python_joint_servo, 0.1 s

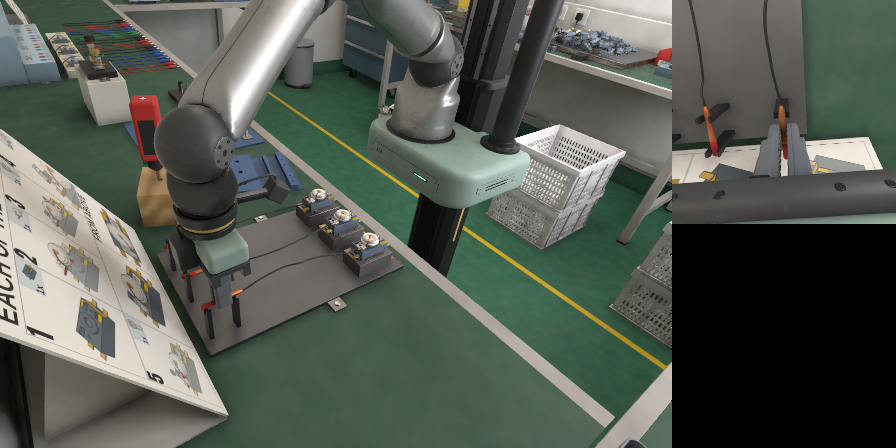R joints -12 55 18 67 -16 62 30, 644 242 80, -4 0 -100, -1 100 0, 6. Torso joints 464. Base. Camera 772 632 503, -50 -63 -60, -82 57 8
arm.servo_j([-0.212, 0.967, 0.309, 1.166, -0.273, 1.082, 0.525])
arm.gripper.move(0.006)
torso.move(0.464)
base.move(0.000, 0.000, 0.000)

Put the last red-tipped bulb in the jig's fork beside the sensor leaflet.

arm.servo_j([-0.215, 0.982, 0.303, 1.170, -0.276, 1.062, 0.528])
arm.gripper.move(0.007)
